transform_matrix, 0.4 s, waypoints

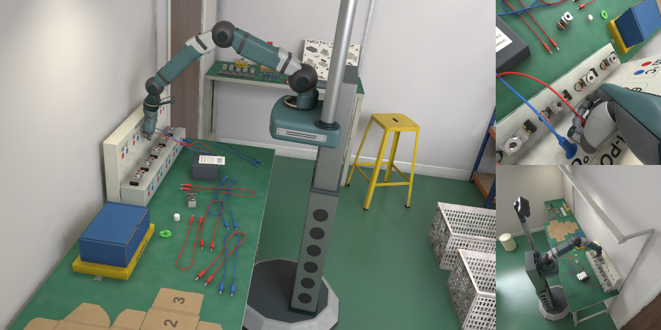R 675 26 983, 28 -57 -77, -6 79 -61, 0, tips 19 38 104, 20 51 105, 6 43 69. Base. Camera -49 1718 1824, 15 -87 -47, -97 -21 8
matrix: -0.958 -0.062 0.281 0.675 -0.219 0.790 -0.572 0.026 -0.187 -0.609 -0.770 0.983; gripper: 0.000; thumb: 0.019 0.038 0.104; index: 0.020 0.051 0.105; middle: 0.006 0.043 0.069
base: 0.000 0.000 0.000

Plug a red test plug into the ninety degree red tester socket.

matrix: -0.958 -0.056 0.283 0.681 -0.216 0.790 -0.574 0.027 -0.191 -0.610 -0.769 0.987; thumb: 0.020 0.052 0.096; index: 0.022 0.038 0.097; middle: 0.006 0.044 0.064
base: 0.001 0.000 0.001
